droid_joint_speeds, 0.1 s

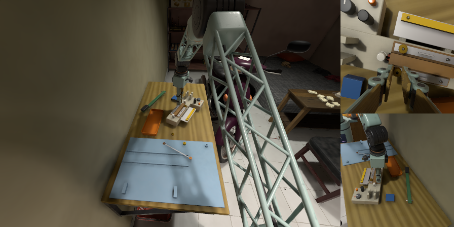R joints -13 53 78 0 49 122, 937 217 94, 0 1 -100, -94 33 0, 19. Torso joints 145. Camera 63 217 760, 73 6 -68, 9 -100 0

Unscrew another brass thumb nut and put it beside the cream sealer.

[0.00, 0.00, -0.01, 0.00, 0.01, -1.59, 0.94, 0.000]
